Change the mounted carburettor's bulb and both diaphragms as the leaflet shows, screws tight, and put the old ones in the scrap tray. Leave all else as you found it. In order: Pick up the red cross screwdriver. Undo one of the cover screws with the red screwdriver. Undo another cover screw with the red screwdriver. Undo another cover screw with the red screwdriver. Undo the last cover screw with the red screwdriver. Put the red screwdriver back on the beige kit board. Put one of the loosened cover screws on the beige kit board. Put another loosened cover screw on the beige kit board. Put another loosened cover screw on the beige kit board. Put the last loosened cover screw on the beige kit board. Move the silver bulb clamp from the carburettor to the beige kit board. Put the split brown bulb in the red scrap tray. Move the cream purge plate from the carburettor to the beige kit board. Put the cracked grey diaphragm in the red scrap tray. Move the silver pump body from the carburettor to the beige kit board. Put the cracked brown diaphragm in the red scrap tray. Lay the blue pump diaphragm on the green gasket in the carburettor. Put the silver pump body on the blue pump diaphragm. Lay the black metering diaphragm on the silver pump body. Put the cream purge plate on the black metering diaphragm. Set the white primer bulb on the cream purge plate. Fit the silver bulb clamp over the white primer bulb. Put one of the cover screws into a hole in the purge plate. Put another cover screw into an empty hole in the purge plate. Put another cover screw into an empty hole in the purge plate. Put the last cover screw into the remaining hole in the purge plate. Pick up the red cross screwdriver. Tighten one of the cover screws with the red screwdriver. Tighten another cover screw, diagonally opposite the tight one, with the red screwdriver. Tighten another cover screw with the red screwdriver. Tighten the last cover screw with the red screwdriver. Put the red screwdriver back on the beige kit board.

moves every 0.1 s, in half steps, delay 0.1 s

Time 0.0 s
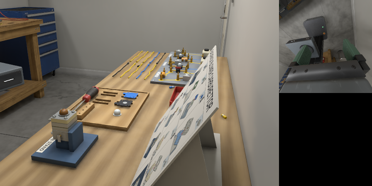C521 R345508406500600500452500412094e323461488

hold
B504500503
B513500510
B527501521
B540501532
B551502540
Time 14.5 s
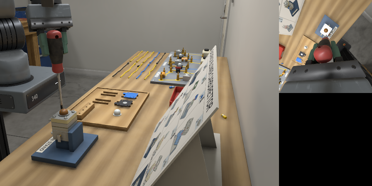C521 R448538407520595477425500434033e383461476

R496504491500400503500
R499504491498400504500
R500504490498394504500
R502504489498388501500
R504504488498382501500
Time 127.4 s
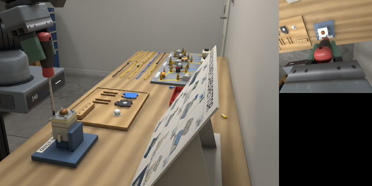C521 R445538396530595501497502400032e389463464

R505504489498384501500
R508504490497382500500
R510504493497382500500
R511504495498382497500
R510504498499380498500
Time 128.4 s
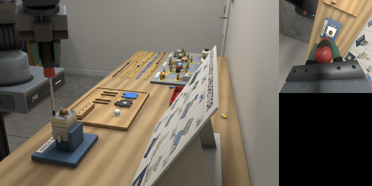C521 R448538394488596527593501537032e404473447

R496486501502550499500
R493494497500596500500
R492498499500618500500
R491498501500622500500
R492498506501622502500
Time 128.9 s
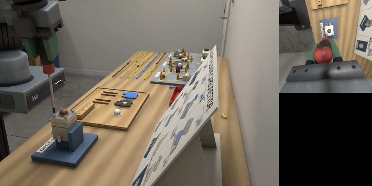C521 R446536394512595527592500460032e397469450

R492498506501620502500
R495500506500620500500
R496500508498622501500
R499498508501622502500
R501498509501620502500
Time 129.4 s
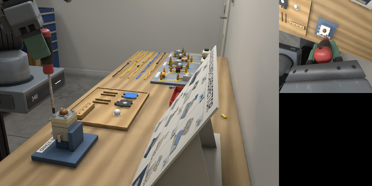C521 R445536396530595502507500400032e389463464

R503498508500614500500
R503498508500608500500
R505500507500606500500
R506500505500604500500
R508500504500602500500
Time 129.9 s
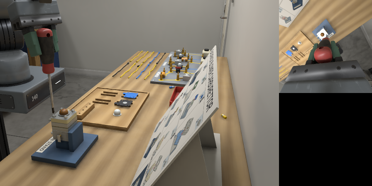C521 R446536398518595477421500439032e386461472

R507498503500604500500
R508500501500606500500
R507500500500614500500
R509500499499620498500
R508500497499622498500
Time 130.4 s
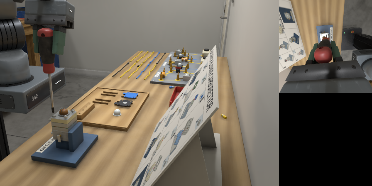C521 R448536398490596472406500534032e393463467

R507500495500622500500
R504500492500622500500
R504502492500614500500
R503504493498584501500
R500506497498548501500
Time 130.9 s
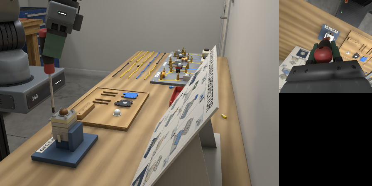C521 R449536396471595493477500597032e404469457

R500510500
R500514503499498498500
R500510503500470500500
R500504503500452500500
R498504501501462502500
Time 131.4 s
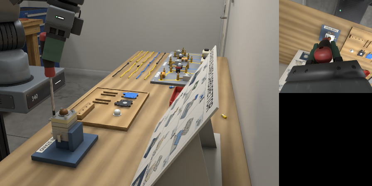C521 R449538397472595489467501594032e403468458

hold
hold
R498504501500492500500
R496504505502452499500
R494504509502408499500
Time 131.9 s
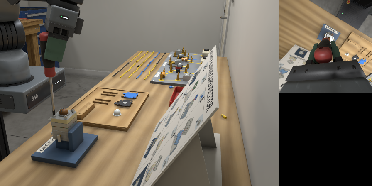C521 R449538397475596484450501586032e401467460

R491504509500386500500
R490504507501382502500
R488504501504380502500
R490504500504384502500
R490504497502390503500
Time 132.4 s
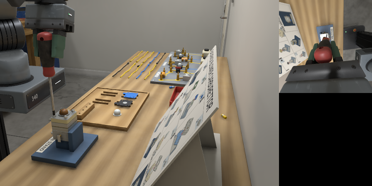C521 R446538398503595470400503499032e389462470

R492504496501394504500
R494504495500398503500
R493504493500396503500
R494504492500396503500
R496504491500394503500
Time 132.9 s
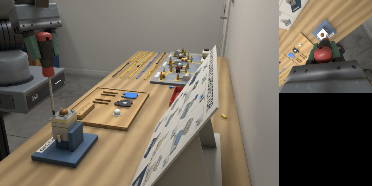C521 R445538397526595484443502418032e386462470

R498504490498392501500
R500504490498386501500
R503504490498384501500
R506504491498382501500
R506504491497382500500
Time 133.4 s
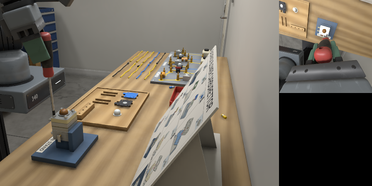C521 R445538395526596513540502408032e392465458

R508504494499382498500
R511504495499382498500
R512504496499380498500
R510504500500382497500
R507504503500382497500
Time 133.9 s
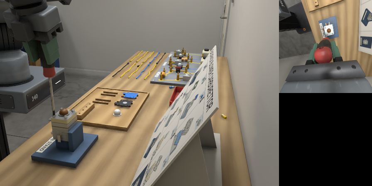C521 R447538394501596530600502492032e401471447

R505500504500396497500
R502492503500438497500
R498484501502492499500
R494484499502556499500
R493494497500600500500
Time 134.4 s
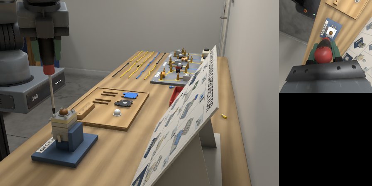C521 R447536394493596529597500523032e402472447

R492498499500620500500
R492498503500622500500
R492498506501620502500
R493500507501620502500
R495500506500620500500
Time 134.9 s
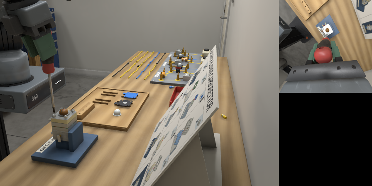C521 R445536395522595520565501424032e393466455

R496498508498622501500
R499498508501622502500
R501500509501618502500
R503500508500612500500
R503498508500610500500
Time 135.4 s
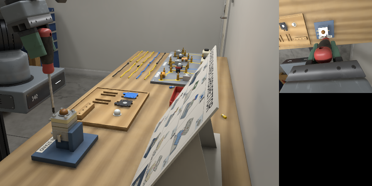C521 R445536397528596490464500407032e387462469

R505498507500606500500
R506500505500602500500
R508500504500602500500
R507498503500604500500
R507500500500608500500
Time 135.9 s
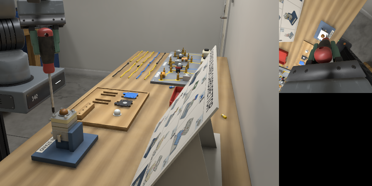C521 R447535398508596472403500474032e388462471

R509502499500614500500
R509500499499620498500
R508500497499622498500
R507500495500624500500
R505500494500622500500
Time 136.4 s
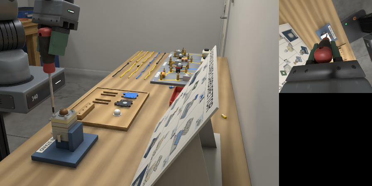C521 R449536397479596480431500572032e399465462

R504500492498610501500
R501502494498580501500
R500508497500546500500
R500512500
R500514500499494498500
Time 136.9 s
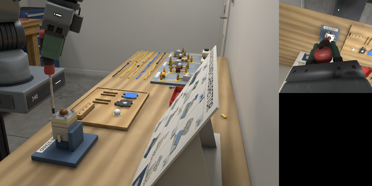C521 R449537396471596496486500599032e405469456

R500508503499464498500
R498504504500452500500
R500504503501466502500
hold
hold
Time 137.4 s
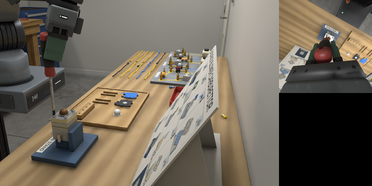C521 R449538397473596488461501592032e403468458

hold
R495502503502452499500
R491502509502404499500
R490502510500382500500
R490504507501384502500
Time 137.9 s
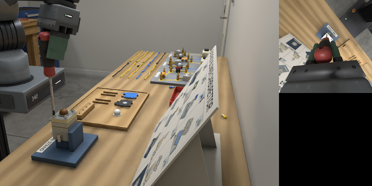C521 R448538398485596475419503558032e396464465

R491504501502384503500
R490504500502386503500
R490502497502390503500
R491502494502394503500
R493502493501396504500
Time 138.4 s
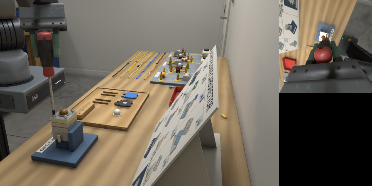C521 R446538398514595473408502461032e387461471

R494504492500398503500
R494504492500398503500
R496502491500394503500
R498502490500394503500
R502502489498388501500
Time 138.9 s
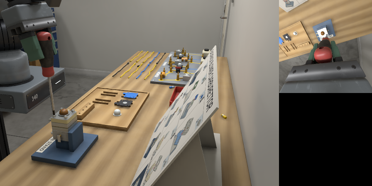C521 R445538396529595495478502402032e388462466

R502502489498384501500
R505502489498382501500
R506502491497382500500
R510504493497382500500
R511504495499382498500
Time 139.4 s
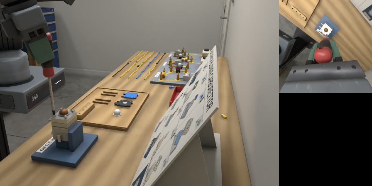C521 R446538394518596523575501433032e395467453

R512504496499382498500
R510504500500382497500
R508504501500382497500
R506500501500394497500
R503492500502440499500
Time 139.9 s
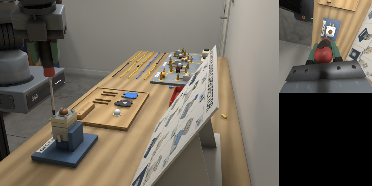C521 R448538394490596527595501531032e403473447

R498484501500494500500
R496486501500556500500
R493494500500600500500
R490498500500618500500
R491498501500620500500
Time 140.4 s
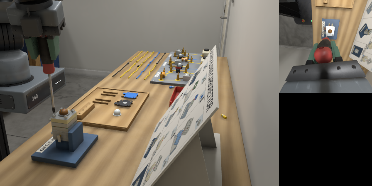C521 R446536394505596529598501480032e399470449

R493498505500622500500
R495498506500622500500
R496498508500620500500
R496498508501622502500
R497500510501620502500
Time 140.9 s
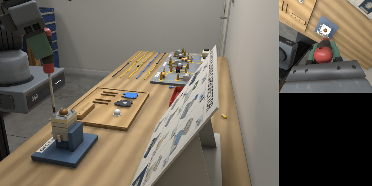C521 R445535395528596508526501403032e390464461

R500500510500618500500
R503498508500612500500
R505498507500608500500
R505500507501606502500
R506500505500602500500
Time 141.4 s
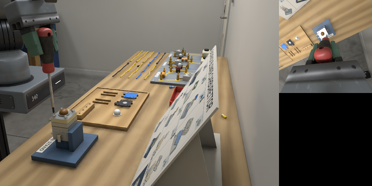C521 R445536397522596481432501427032e386461471

R507500503500602500500
R508500501500606500500
R508498501500608500500
R507500500499614498500
R508500497499618498500
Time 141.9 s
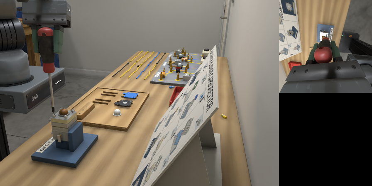C521 R447535398496596471401501515032e391462469

R508500497500620500500
R507500495500622500500
R505500494500624500500
R504500492500612500500
R503504493498578501500
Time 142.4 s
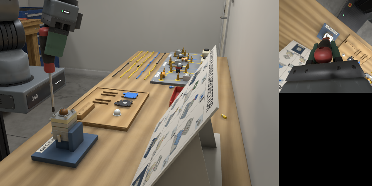C521 R449535397473596490466500594032e403468458

R500508497498544501500
R498512501
R498512501499494498500
R500508503500466500500
R500504503500452500500
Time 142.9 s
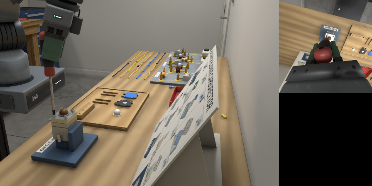C521 R449538397472596492475501597032e404468457

R500502503500466500500
hold
hold
R498504504502452499500
R493504507502404499500
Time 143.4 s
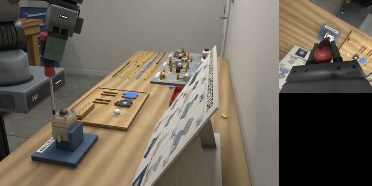C521 R449538397475596485450501587032e401467460

R490504510500384500500
R491504504501382502500
R490504500504382502500
R490504500502384503500
R492504499502388503500
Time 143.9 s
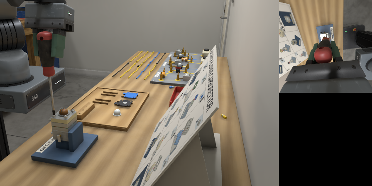C521 R447538398503596471400502499032e389462470

R492504496501392504500
R493504493500398503500
R493504493500400503500
R494504492500398503500
R496504491500396503500
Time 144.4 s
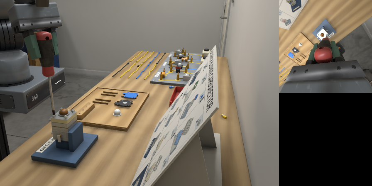C521 R445538397525595484443502418032e386462470

R498504490500392503500
R500504490498388501500
R502504489498384501500
R505504489498382501500
R508504490497382500500
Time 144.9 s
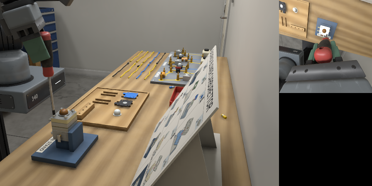C521 R445538395526596513540502408032e392465458

R510504493497380500500
R511504495499380498500
R510504498499382498500
R510504500499382498500
R508504501500382497500
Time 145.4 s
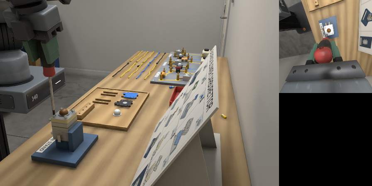C521 R447538394501596529600502492032e401471448

R506500501500396497500
R503492500502438499500
R498484501500494500500
R494486499500556500500
R492494499500600500500
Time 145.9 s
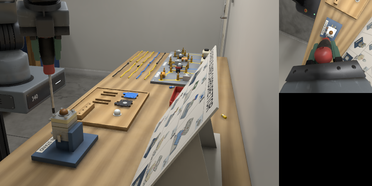C521 R447536394493596528597501523032e402472447

R491498501500618500500
R492498503500620500500
R493498505500620500500
R493498505500622500500
R493498507500622500500
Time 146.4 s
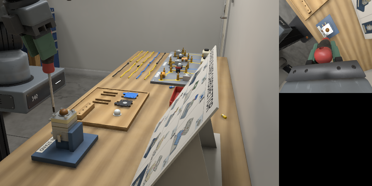C521 R445535394522596519565500424032e393466456

R496498508500620500500
R499500508501620502500
R501500509501618502500
R502500510500614500500
R503498508500608500500
